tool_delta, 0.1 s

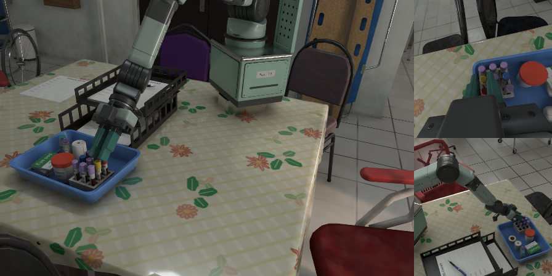R -240 461 697, -30 66 -69, -92 1 40, 18. Camera 1316, 2 50 87, 100 -5 0

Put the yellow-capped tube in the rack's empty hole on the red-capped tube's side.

R501500499
